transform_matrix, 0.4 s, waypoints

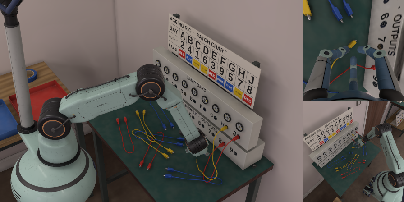R 565 -170 813, 48 42 -77, 86 -39 33, 24, tips 0 -20 146, 18 10 146, -17 10 146. Base. Camera -317 -1074 2090, 44 64 -63, 82 -57 0
matrix: 0.162 0.860 0.483 0.565 0.818 -0.391 0.422 -0.170 0.552 0.327 -0.767 0.813; gripper: 0.024; thumb: 0.000 -0.020 0.146; index: 0.018 0.010 0.146; middle: -0.017 0.010 0.146
base: 0.000 0.000 0.000

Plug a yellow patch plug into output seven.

matrix: 0.164 0.859 0.485 0.586 0.818 -0.393 0.420 -0.147 0.552 0.327 -0.767 0.772; gripper: 0.023
